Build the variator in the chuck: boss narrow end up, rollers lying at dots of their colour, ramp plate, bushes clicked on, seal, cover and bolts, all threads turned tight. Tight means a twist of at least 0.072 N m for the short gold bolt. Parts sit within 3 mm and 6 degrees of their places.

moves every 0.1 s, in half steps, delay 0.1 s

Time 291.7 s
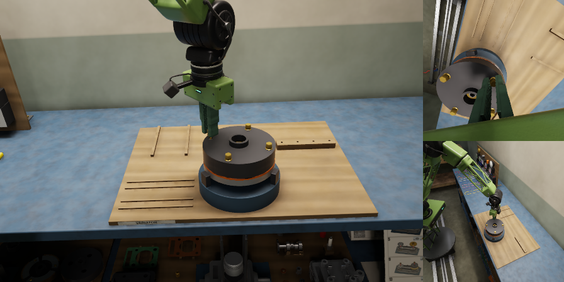C531 R494604427500600500436500577011e442465357

R500508500
hold
hold
R500500500500522500506
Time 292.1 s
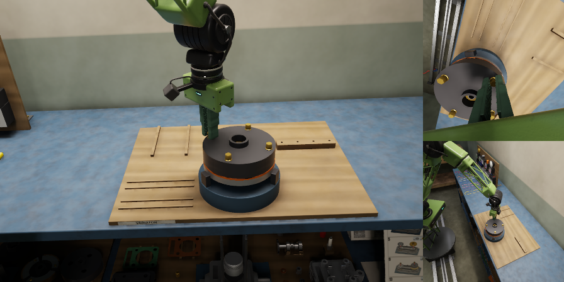C531 R494605427500600500436500577011e442466357

R500500500499544502500
R500500500499564502500
R502500501500576500500
R502500501500582500500
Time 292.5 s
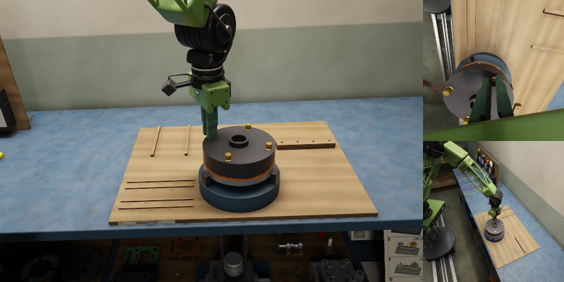C531 R494605427500600500475500597011e443466358

R500500500500582500500
R500500500500582500500
R500500500500582500500
R501500498498582499500
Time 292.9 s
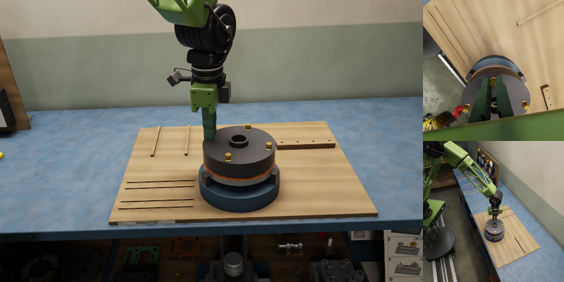C531 R494605428500600500528500596011e443466357

R501500498498582499500
R500500500500584500500
R500500500500584500500
R501500498500582500500
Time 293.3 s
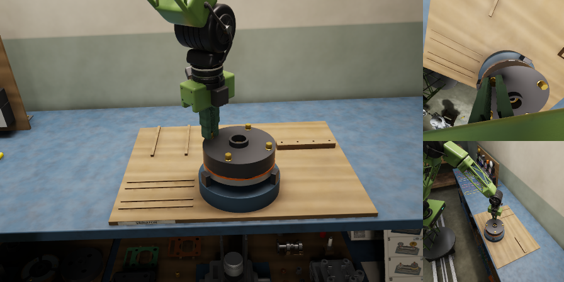C531 R494605428500600500579500562011e443466358

R501500498500582500500
R501500498500582500500
R500500500500584500500
R500500500500584500500
